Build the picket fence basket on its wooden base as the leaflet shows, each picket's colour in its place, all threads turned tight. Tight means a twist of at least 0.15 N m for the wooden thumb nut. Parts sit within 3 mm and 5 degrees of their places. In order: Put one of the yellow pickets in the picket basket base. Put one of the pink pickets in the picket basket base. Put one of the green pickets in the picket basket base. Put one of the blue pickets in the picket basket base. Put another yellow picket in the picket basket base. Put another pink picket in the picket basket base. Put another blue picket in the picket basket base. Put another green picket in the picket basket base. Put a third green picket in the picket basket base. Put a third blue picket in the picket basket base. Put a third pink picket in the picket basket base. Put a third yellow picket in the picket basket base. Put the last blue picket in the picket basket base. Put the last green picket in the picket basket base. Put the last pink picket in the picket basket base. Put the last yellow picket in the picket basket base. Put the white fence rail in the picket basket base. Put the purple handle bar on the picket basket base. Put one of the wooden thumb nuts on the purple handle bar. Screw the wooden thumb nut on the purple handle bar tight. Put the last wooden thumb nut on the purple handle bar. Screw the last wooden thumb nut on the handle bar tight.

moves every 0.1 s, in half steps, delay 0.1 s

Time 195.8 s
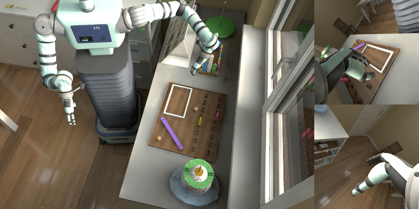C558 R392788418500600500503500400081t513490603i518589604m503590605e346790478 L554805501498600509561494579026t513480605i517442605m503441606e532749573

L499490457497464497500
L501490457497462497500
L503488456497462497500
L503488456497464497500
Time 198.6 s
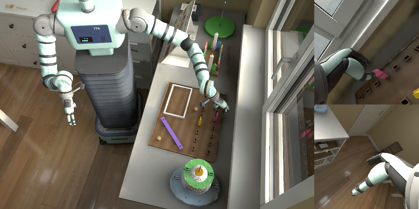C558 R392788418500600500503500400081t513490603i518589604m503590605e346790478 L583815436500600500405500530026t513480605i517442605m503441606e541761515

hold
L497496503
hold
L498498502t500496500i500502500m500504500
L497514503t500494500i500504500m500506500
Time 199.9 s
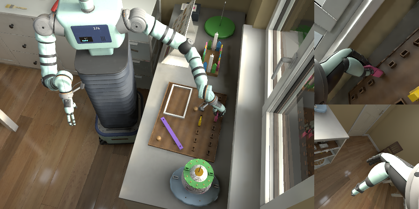C558 R392788418500600500503500400081t513490603i518589604m503590605e346790478 L582824436500600500404500529005t513470605i517452606m503454606e538766514

L498498502t500493498i500502499m500503498
Lt500489496i500505498m500505498
Lt501486495i500506497
Li500507497m501505498
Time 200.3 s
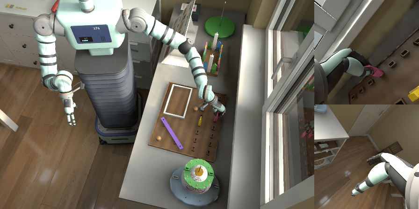C558 R392788418500600500503500400081t513490603i518589604m503590605e346790478 L582824436500600500404500529003t513469605i518453606m503454606e538766514

Lt501488496
L498482502
L498466502500502500500
L498454502500508500500
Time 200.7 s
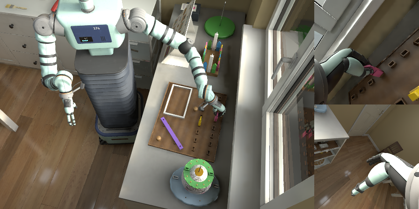C558 R392788418500600500503500400081t513490603i518589604m503590605e346790478 L582823436500600500404500529002t513469605i518453605m504454606e539765514

L498446502500514500500
L499438506500522500500
L502428510500530500500
L503424516500536500500
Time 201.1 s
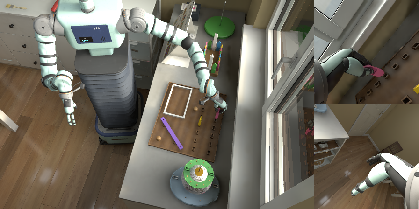C558 R392788418500600500503500400081t513490603i518589604m503590605e346790478 L582814436500600500407500537002t513469605i518453605m504454606e542759518

L503426522500538500500
L499436533500538502500
L495446542500538502500
L490460549500538500500
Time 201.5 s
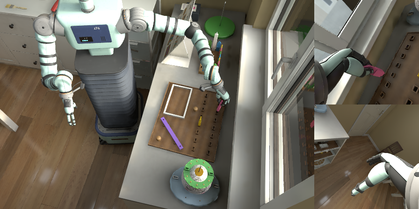C558 R392788418500600500503500400081t513490603i518589604m503590605e346790478 L583799440501600500420500561002t513469605i518453605m504454606e547748528

L485472554498538500500
L479484556500538502500
L477494554500538502500
L476498552500538500500
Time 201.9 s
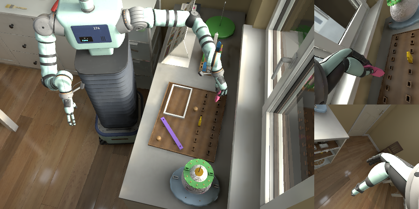C558 R391788418500600500503500400081t513490603i518589604m503590605e346790478 L580791452500600500445500583002t513469605i518453605m504454606e546742543

L474500552500538500500
L472504553500538502500
L472506551500538502500
L474508549502538502500
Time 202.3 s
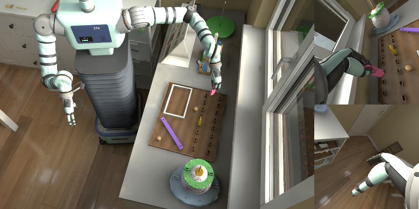C558 R392788418500600500503500400081t513490603i518589604m503590605e346790477 L575792463500600499471501596002t513469605i518453605m504454606e543745554

L473508547502538502500
L473510547500538500500
L473510547500538500500
L473510547500538502500
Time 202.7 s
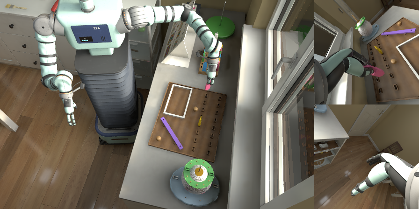C558 R392788418500600500503500400081t513490603i518589604m503590605e346790477 L569794473500600500500500600002t513469605i518453605m504454606e539749562

L475510546500538502500
L475510546500538502500
L475510546500538502500
L475510548502538500500
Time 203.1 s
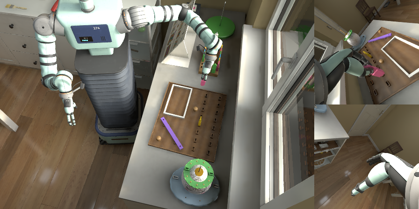C558 R392788418500600500503500400081t513490603i518589604m503590605e346790477 L564797483500600499529501596002t513469605i518453605m504454606e535751566

L478512550502538500500
L479512547500538502500
L480512549500538502500
L482512551502538502500
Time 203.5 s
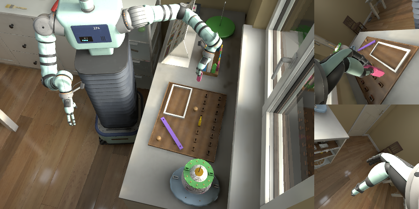C558 R392788418500600500503500400081t513490603i518589604m503590605e346790477 L559799493500600499556501583002t513469605i518453605m504454606e533752570

L484512550502538502500
L485514552500538500500
L487514554500538500500
L491514555502538502500
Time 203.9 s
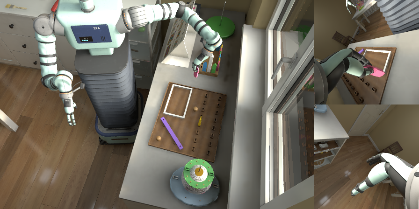C558 R392788418500600500503500400081t513490603i518589604m503590605e346790477 L556802502500600500575500566002t513469605i518453605m504454606e531751573

L496514556502538502500
L502514557502538500500
L504514556502540500500
L508514558502538500500
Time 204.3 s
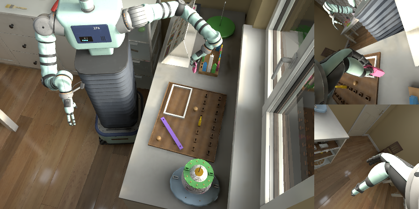C558 R392788418500600500503500400081t513490603i518589604m503590605e346790477 L555806514499600500591501541002t513469605i518453605m504454606e530750575

L517514560500538500500
L523514559500538500500e505502493
L529514557502538500500e506508489
L536516556502536500500e511504483
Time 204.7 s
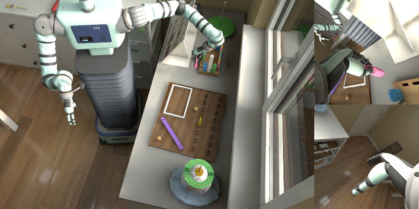C558 R392788418500600500503500400081t513490603i518589604m503590605e346790477 L559810529499600499600501509002t513469605i518453605m504454606e531749575

L542516552502534498500
L540514545502530498500
L534512534502524498500
L520506518502514498500t502488495
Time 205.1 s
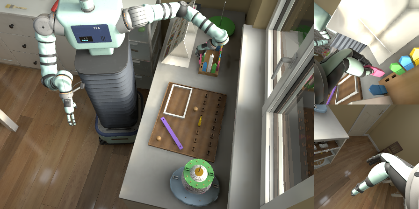C558 R392788418500600500503500400081t513490603i518589604m503590605e346790477 L567814540499600499599501483002t513469605i518453605m504454606e533750571

L506498507
hold
hold
L498498500
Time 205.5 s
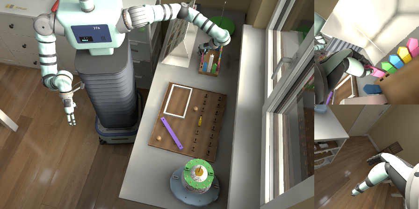C558 R392788418500600500503500400081t513490603i518589604m503590605e346790477 L570815542500600500597500477002t514468604i518453605m504454606e534751569

hold
hold
L500500498
hold
hold
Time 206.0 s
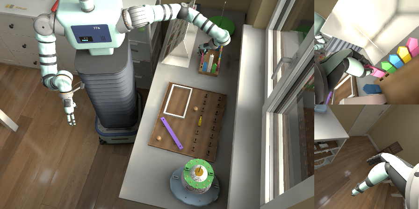C558 R392788418500600500503500400081t513490603i518589604m503590605e346790477 L570816542500600500597500477002t514468604i518453605m504454606e534751569

hold
L504504507500504500500
L511512512500508500500
L508508509
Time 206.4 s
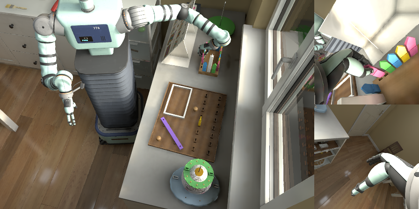C558 R391788418500600500503500400081t513490603i518589604m503590605e346790477 L571817543500600500597500475002t514468604i518453605m504454606e534752568

hold
hold
L498496500
L498498500500502500500t500489497i499508497
L500500502499508504500
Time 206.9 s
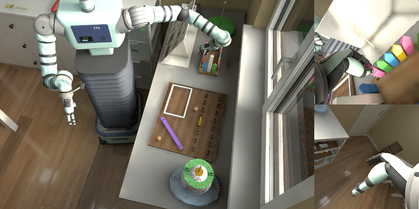C558 R392788418500600500503500400081t513490603i518589604m503590605e346790477 L572818543500600500597500474002t514468604i518453605m504454606e534753567

L501500506497516507500e512490487
L501500506495520507500
L501500504495518507500
L498504502497510505500e508500488
